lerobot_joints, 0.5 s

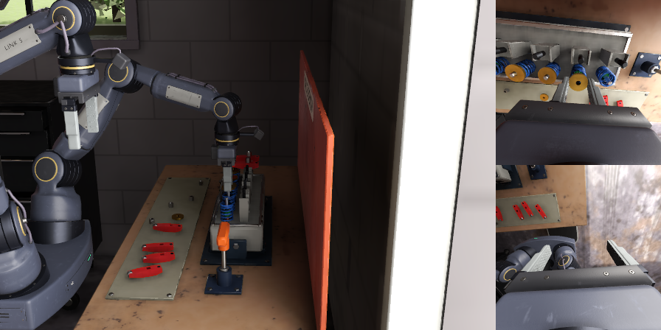R joints -114 15 -118 71 -8 114 -7, 309 -276 437, 0 0 -100, 0 -100 0, 110. L joints -10 37 1 70 -21 77 17, 556 172 169, 0 0 -100, 0 -100 0, 36. Torso joints 587. Base. Camera 672 -1368 738, -4 95 -32, 100 4 -1
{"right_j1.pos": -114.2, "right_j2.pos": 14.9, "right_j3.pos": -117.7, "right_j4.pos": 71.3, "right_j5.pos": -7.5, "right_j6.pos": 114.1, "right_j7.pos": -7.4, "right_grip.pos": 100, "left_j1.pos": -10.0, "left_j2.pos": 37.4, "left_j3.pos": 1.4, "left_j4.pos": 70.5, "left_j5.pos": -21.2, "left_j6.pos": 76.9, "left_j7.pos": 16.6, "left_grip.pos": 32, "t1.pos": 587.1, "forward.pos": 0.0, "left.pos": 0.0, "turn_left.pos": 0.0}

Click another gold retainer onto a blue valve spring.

{"right_j1.pos": -114.2, "right_j2.pos": 14.9, "right_j3.pos": -117.7, "right_j4.pos": 71.3, "right_j5.pos": -7.5, "right_j6.pos": 114.1, "right_j7.pos": -7.4, "right_grip.pos": 100, "left_j1.pos": -9.7, "left_j2.pos": 37.9, "left_j3.pos": 1.2, "left_j4.pos": 71.4, "left_j5.pos": -21.3, "left_j6.pos": 75.4, "left_j7.pos": 16.8, "left_grip.pos": 1, "t1.pos": 587.1, "forward.pos": -0.1, "left.pos": 0.0, "turn_left.pos": 0.0}
